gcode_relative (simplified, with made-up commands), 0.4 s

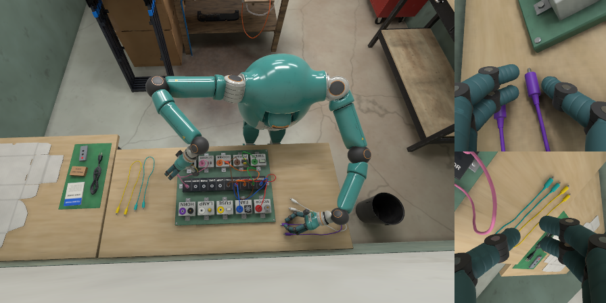R 411 -512 1016, 22 -61 -76, 68 -46 57, 18, tips 0 -18 146, 12 17 147, -12 17 147. L 628 24 847, 7 -82 -58, -87 24 -44, 21, tips 0 20 146, 12 -19 147, -12 -19 147. Base. Camera 693 -267 1951, -38 0 -93, 2 100 -1

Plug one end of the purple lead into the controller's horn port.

T1 G91 G1 X0.0 Y0.0 Z0.0 A0.0 B0.0 C0.0 S18.8
T2 G91 G1 X-0.2 Y0.7 Z-17.2 A0.0 B0.0 C0.0 S15.1
T2 M100 (thumb) 0.0 -5.1 -0.2
T2 M100 (index) 0.0 4.5 0.2
T2 M100 (middle) 0.0 4.4 0.7
